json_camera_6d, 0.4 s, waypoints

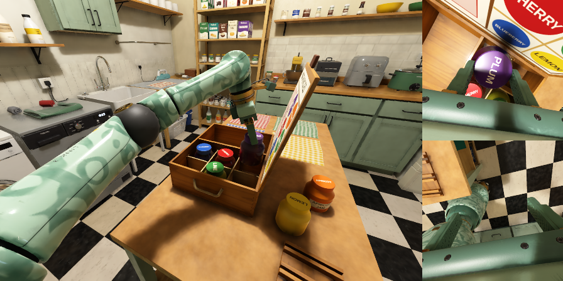R 410 195 88, -2 89 46, 91 21 -37, 110. L 135 -17 523, 33 83 45, -9 51 -86, 59. Base. Head 25 30. Camera 449, 0 -87 -50
{"right": {"position": [0.410, 0.195, 0.088], "rotation": [0.422, -0.408, 0.810, 0.906, 0.209, -0.367], "gripper": 0.110}, "left": {"position": [0.135, -0.017, 0.523], "rotation": [0.938, -0.244, -0.246, -0.093, 0.505, -0.858], "gripper": 0.059}, "base": [0.000, 0.000, 0.000], "head": [0.435, 0.522]}

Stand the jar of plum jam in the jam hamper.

{"right": {"position": [0.410, 0.196, 0.087], "rotation": [0.422, -0.409, 0.809, 0.906, 0.210, -0.366], "gripper": 0.110}, "left": {"position": [0.137, 0.016, 0.540], "rotation": [0.936, -0.257, -0.242, -0.083, 0.505, -0.859], "gripper": 0.049}, "base": [0.000, 0.000, -0.001], "head": [0.435, 0.522]}
